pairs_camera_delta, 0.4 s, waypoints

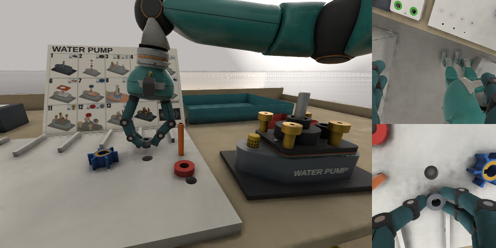R -83 32 342, -13 95 28, -97 -6 -23, 16, tips 0 -17 145, 12 16 146, -12 17 147. L -355 -199 -85, 0 95 31, 88 -15 46, 126, tips 0 75 145, 12 -74 147, -12 -74 147. Base. Head -29 18. Camera 182, 0 -95 -31

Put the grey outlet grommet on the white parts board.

R: position x=+0 y=+5 z=+1 rotation rx=+0.1 ry=-0.1 rz=+0.2 grip=-15 thumb thumb_x=+0 thumb_y=+15 thumb_z=-6 index index_x=+0 index_y=-9 index_z=-3 middle middle_x=+0 middle_y=-13 middle_z=-4 | L: position x=+0 y=+0 z=+0 | base forward=+0 left=+0 turn_left=+0.0 | head pan=+0.2 tilt=-0.1
